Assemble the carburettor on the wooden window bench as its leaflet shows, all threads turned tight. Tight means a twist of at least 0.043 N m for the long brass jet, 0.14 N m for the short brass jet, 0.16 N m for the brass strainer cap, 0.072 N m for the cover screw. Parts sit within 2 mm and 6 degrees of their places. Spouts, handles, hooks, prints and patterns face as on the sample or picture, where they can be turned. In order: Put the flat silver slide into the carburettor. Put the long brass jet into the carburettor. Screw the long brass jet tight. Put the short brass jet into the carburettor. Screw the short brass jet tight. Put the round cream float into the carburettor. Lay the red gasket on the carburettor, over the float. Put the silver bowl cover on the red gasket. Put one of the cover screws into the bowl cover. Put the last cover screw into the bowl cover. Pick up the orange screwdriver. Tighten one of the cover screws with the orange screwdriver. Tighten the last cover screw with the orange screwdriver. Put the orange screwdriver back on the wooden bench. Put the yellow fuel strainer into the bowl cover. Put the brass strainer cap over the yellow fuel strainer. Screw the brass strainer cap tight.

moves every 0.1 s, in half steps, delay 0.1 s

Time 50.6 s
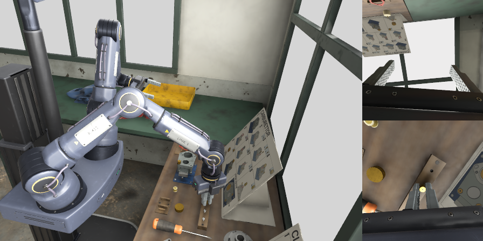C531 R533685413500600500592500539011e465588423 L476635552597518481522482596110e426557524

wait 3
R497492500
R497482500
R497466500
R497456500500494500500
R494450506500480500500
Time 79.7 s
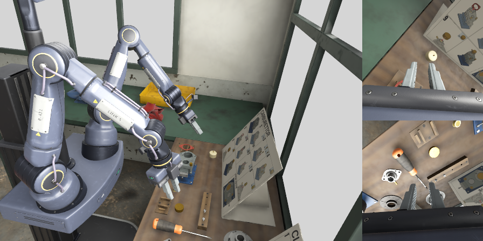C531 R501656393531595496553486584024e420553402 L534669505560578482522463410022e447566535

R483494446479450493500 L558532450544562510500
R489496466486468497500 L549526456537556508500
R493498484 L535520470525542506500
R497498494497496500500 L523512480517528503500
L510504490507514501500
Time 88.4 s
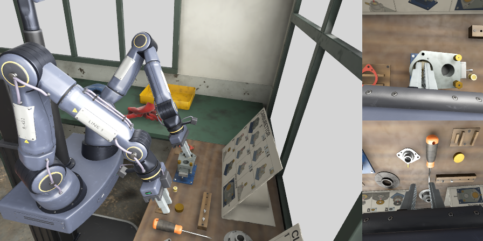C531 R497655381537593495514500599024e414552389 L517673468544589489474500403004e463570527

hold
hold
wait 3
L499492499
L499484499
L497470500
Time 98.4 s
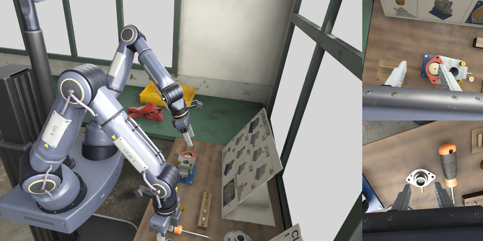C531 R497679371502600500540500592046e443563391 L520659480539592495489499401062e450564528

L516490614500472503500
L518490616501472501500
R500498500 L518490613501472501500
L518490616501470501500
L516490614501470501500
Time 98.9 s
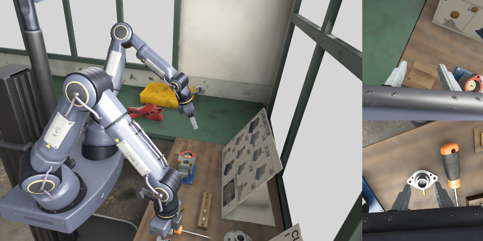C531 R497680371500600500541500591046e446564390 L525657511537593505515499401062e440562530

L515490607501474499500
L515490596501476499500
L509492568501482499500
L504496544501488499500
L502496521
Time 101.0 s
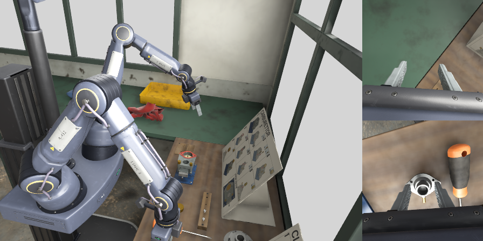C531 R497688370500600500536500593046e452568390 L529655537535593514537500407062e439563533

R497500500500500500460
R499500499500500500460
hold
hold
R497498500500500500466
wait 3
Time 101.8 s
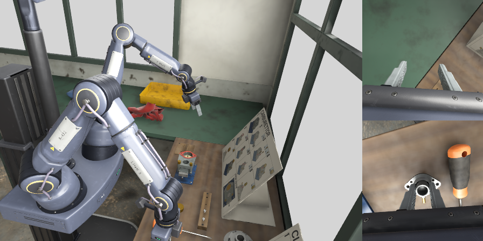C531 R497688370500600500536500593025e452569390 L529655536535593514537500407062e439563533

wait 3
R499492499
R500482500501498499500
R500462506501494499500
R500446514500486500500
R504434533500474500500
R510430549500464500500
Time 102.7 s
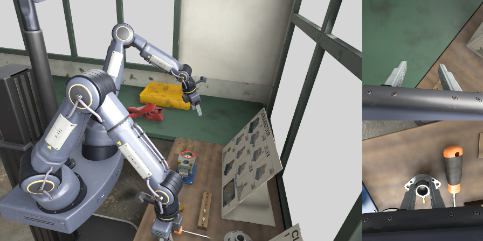C531 R497681372500600500531500595025e447565390 L529655536535593514537500407062e439563533

R515434571499456499500
R516444586500452500500
R517458593500452500500
R519466597500450500500
R519472603500450500500e503502537
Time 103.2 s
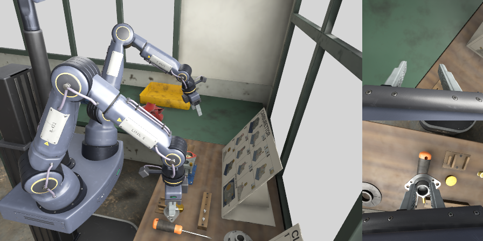C531 R501666391500600500491500600025e438560395 L529655537535593514537500407062e439563533

R518478605500450500500e509506540
R518484605500450500500e514510537
R520486607501450499500e519514538
R520488605501452499500
R520492607500450500500
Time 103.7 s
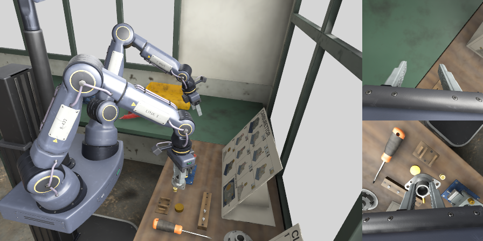C531 R506660419500600499447501585025e440562405 L529655537535593514537500407062e439563533

R520496605500450500500
R520498605501450499500
R519502603501452499500
R518508605500452500500
R517514596500454500500
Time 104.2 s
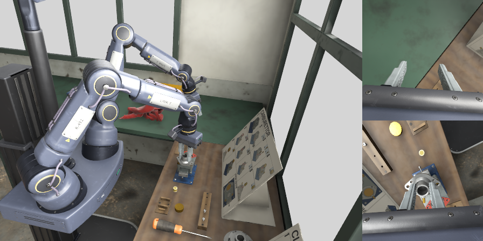C531 R512660448500600499415501552025e448569416 L529655537535593514537500407062e439563533

R516518581501460499500
R510516555503472500500
R504512533503482500500
R501504513500492500500
R499500501
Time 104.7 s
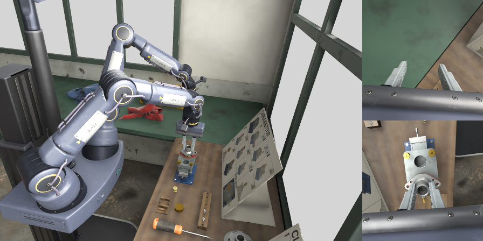C531 R516664468500600500403500522025e455579426 L529655537535593514537500407062e439563533

hold
R497498497501500499500
hold
hold
R499500499
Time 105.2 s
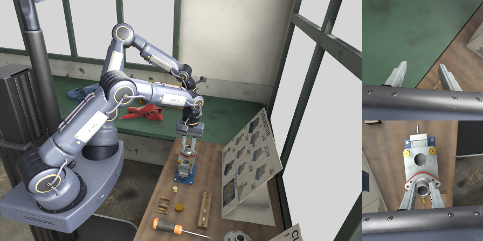C531 R516665468500600500402500521025e455579426 L529655537535593514537500407062e439563533

R497502500
R497502500
R497502500
R499504499
R499506499
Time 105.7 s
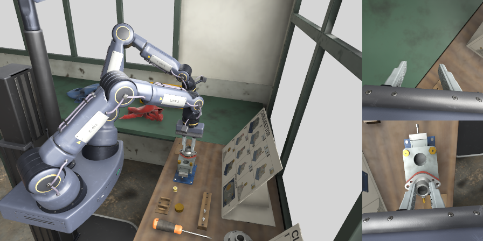C531 R516666468500600500402500521025e455579426 L529655537535593514537500407062e439563533

R499506499
hold
R497500497
hold
R499498499
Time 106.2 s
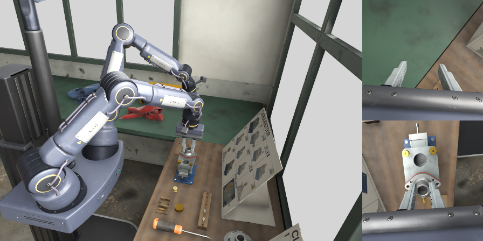C531 R516667468500600500402500521025e456580426 L529655537535593514537500407062e439563533

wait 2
R499500499
R497504497
R497510497
R497514500
R497512500e500506511
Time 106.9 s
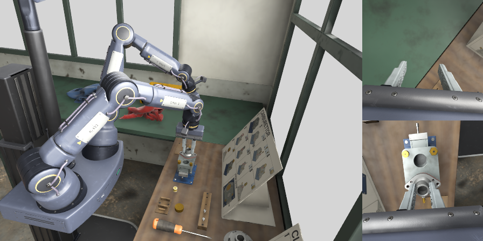C531 R516668468500600500402500521025e456580426 L529655537535593514537500407062e439563533

R497514500
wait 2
R497510500
R497506500
R497502500
R497498500
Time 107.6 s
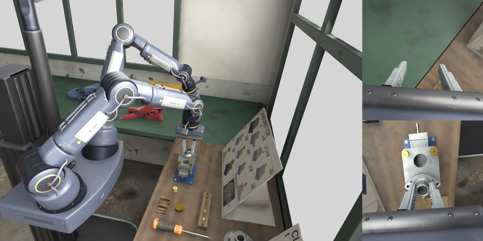C531 R516668468500600500402500521025e456580427 L529655537535593514537500407062e439563533

R497496500
hold
R497494500
hold
hold
R497496500500502500517
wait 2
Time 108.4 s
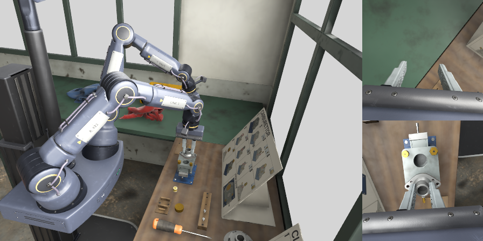C531 R516668468500600499402500522025e456580428 L529655537535593514537500407062e439563533

hold
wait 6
R497498497
hold
hold
hold
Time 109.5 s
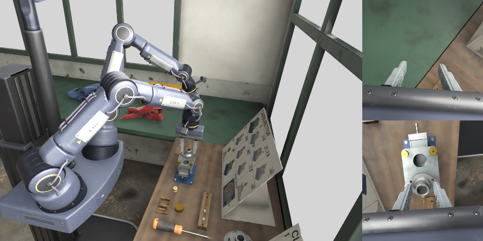C531 R516668468500600499402500522042e455580428 L529655537535593514537500407062e439563533

R499492499
R499484499
R499472499
R497462497
R499458490
R503464477501500499482
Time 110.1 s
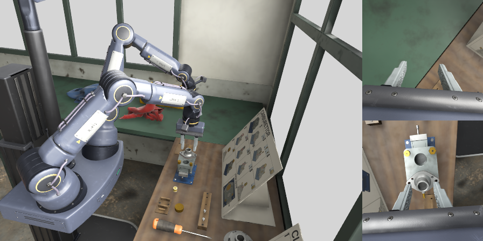C531 R516663468500600499402500522042e454579427 L529655537535593514537500407062e439563533

R507482456
R512502436500498500500
R517520415
R519532404
R519536398
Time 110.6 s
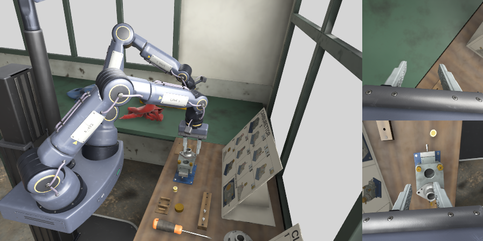C531 R519660455500600500402500521042e455575418 L529655537535593514537500407062e439563533

R519536401500498500500
R519536401
R521536399500498500500
R519536401e518512459
R518536402
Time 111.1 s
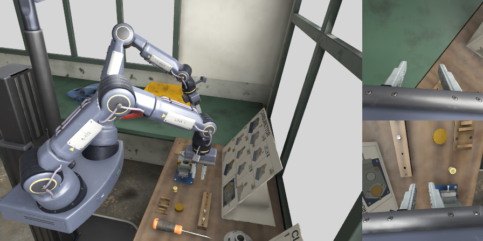C531 R525671428500600500402500520024e459576405 L529655537535593514537500407062e439563533

R516532409
R515528419500498500500
R512520442
R505512466
R501504484
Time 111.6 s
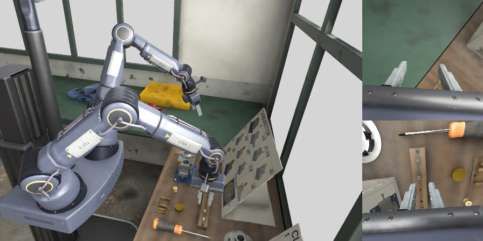C531 R530679407500600500402500519024e464580395 L529655536535593514537500407062e439563533

R499500493
hold
hold
R499504499
R499512499
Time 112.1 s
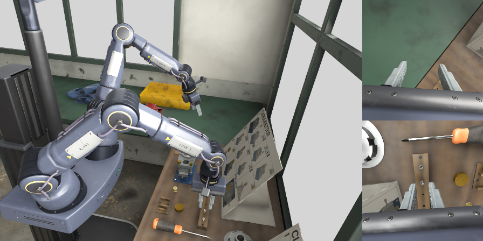C531 R530680405500600500402500519024e464580394 L529655537535593514537500407062e439563533

R500520497
R500524497
R499520499
R496512499
hold
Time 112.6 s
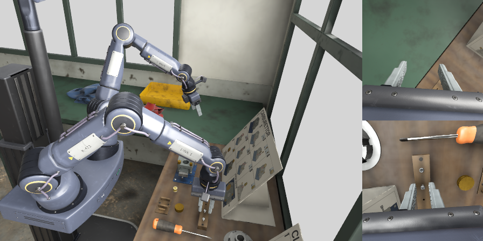C531 R531685404500600500402500519024e466583394 L529655537535593514537500407062e439563533

R499500499
hold
R499498499500500500476
hold
hold
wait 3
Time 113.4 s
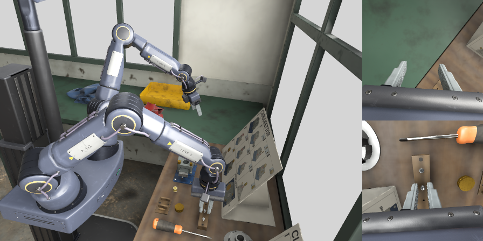C531 R531685404500600500402500519010e466583394 L529655537535593514537500407062e439563533

hold
hold
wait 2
R499492499
R499484499
R497470500
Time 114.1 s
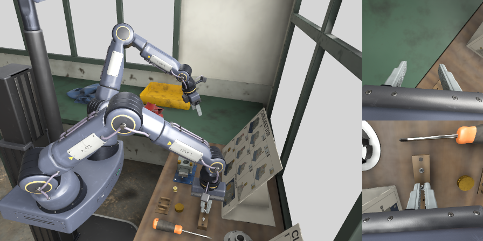C531 R531684404500600500402500519007e466583394 L529655537535593514537500407062e439563533

R497458503501498499500
R496452516500486500500
R495454534500474500500
R492460559500456500500
R489464579500442500500
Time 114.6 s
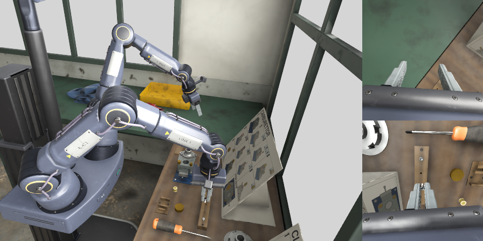C531 R530674410500600500400500505007e463578394 L529655537535593514537500407062e439563533

R488466598500430500500
R488472603500426500500e499502538
R486478608501422499500e503508542
R486480608501422499500
R486482610501422499500
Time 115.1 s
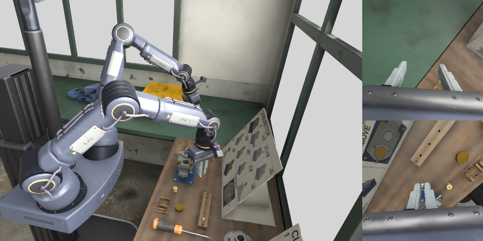C531 R527666436500600500418500442007e462578403 L529655537535593514537500407062e439563533

R485486609500422500500
R486492599500428500500
R489494588501438501500
R492496562501456501500
R495496540501470499500
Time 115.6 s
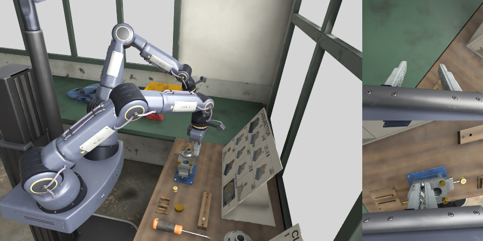C531 R524664463499600500470500405007e465584414 L529655537535593514537500407062e439563533

R494498517501486499500
R496498504
hold
hold
R499500499
R499504499
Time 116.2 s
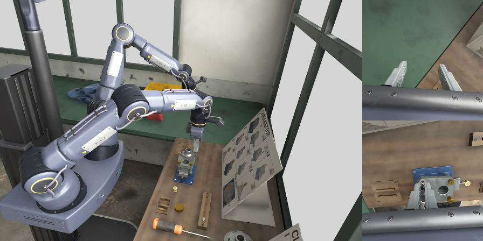C531 R524664466500600500479500402007e465586417 L529655537535593514537500407062e439563533

R499508499
R497510497
R497514497
R497520500
R497520500
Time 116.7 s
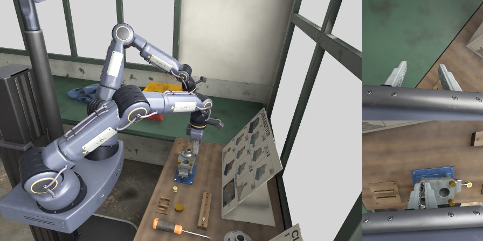C531 R524667466500600500478500402007e466587417 L529655537535593514537500407062e439563533

R499512499
R497506497
hold
hold
R497500497500498500510
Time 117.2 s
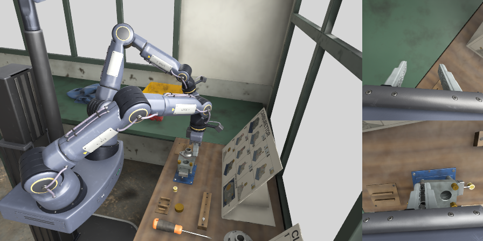C531 R524669467500600500478500402007e467588417 L529655537535593514537500407062e439563533

R497500497500498500507
R497500497500500500500
hold
hold
hold
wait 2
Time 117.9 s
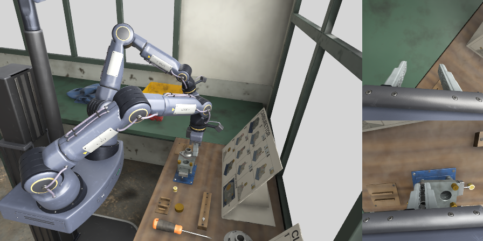C531 R524669467500600500479500402007e467588417 L529655537535593514537500407062e439563533

hold
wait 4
R497498500
R497496500
hold
hold
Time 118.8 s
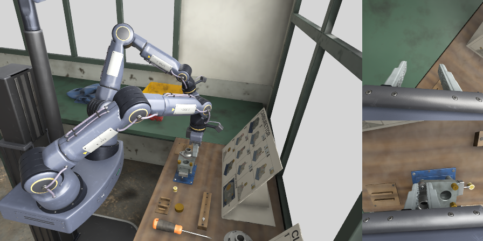C531 R524669467500600500479500402014e467588417 L529655537535593514537500407062e439563533

hold
R499492499
R499482499
R497466500
R497454497
R499450490500502500500
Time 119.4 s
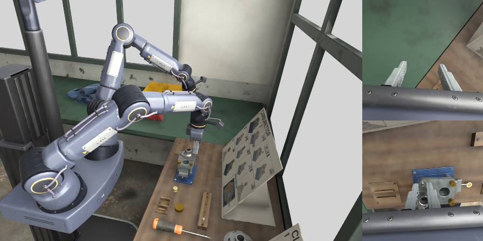C531 R524665467500600500479500402014e466587417 L529655537535593514537500407062e439563533

R500458480500506500509
R500478458500514500500
R501500431500520500500
R504520405500528500500
R505530392500532500500
